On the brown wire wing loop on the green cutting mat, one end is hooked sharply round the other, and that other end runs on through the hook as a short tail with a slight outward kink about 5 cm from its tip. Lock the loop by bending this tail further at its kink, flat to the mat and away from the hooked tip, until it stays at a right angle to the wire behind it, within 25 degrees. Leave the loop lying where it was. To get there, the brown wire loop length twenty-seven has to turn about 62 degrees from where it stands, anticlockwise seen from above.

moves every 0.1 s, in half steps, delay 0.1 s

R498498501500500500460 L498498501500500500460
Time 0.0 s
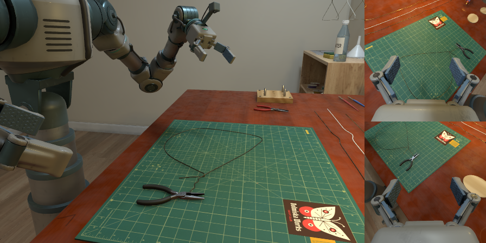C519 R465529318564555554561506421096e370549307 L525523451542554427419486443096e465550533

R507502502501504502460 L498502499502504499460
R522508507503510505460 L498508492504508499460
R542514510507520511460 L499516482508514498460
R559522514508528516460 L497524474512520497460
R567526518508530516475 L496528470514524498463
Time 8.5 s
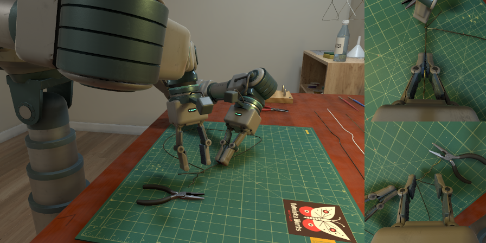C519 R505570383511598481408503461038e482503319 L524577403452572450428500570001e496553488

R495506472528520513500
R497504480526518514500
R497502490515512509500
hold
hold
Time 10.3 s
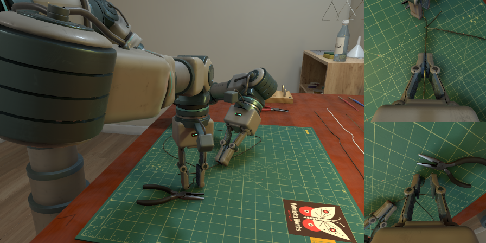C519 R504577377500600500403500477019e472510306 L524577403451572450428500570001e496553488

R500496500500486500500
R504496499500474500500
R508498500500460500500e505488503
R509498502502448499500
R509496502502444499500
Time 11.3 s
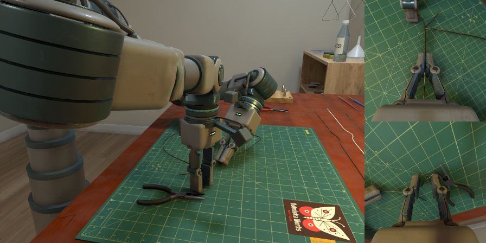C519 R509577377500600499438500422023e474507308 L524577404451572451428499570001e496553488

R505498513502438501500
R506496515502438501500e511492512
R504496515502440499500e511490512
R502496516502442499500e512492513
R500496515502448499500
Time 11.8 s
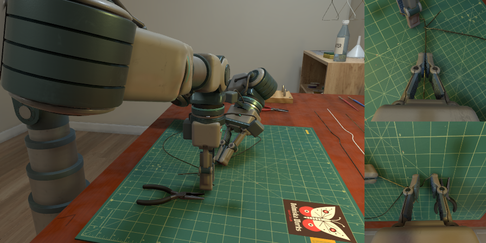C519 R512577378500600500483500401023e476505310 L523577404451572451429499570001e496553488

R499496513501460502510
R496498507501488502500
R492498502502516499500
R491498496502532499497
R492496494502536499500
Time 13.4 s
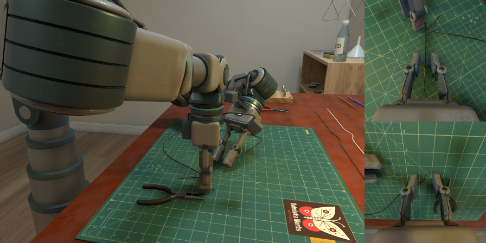C519 R511577379500600500483500401030e476505310 L524576403451572450428500570022e496553488

R498490501 L499492502499500498506
R498480501 L502478506
R498464501498500494506 L509460510500500500512
R494448502496500486500 L512444515
R486438502496500476512 L513432519500500500517
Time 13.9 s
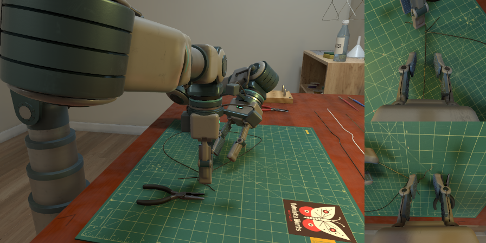C519 R511571379503600500483500401036e476503309 L525571405452572450428500570040e498551489

R478436502496500468500 L515426519e531456515
R470438504495500464508 L513432517500500500514
R466442505495500464500 L512444515
R469454506495500466505e500474500 L509460510501500502503e518472506
R474468505494500469500 L504472507
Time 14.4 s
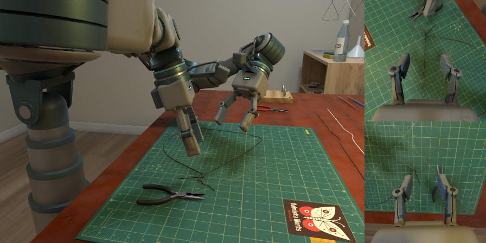C519 R504556380533594495484501401054e473495306 L529554409452572450428501569063e504543492

R483482505496500478500 L501484504
R490492503
R496498501499500498500
hold
hold
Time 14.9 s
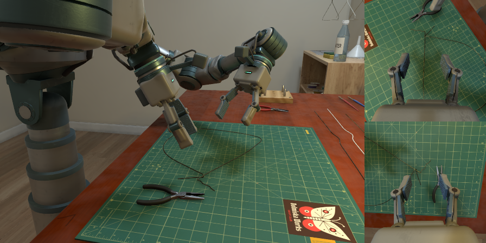C519 R502553381545589493484501401056e474492307 L530552410452572450428500569063e506540493

hold
hold
hold
hold
hold
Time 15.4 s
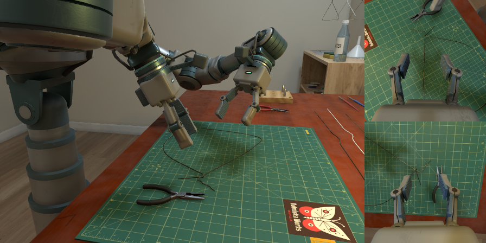C519 R502553381545589493484501401056e474493307 L530552410452572450428500569063e505540493

hold
hold
hold
hold
hold
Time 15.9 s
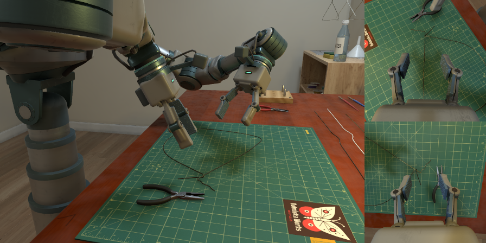C519 R502553381545589493484501401056e474493307 L530552410452572450428500569063e505540493

done
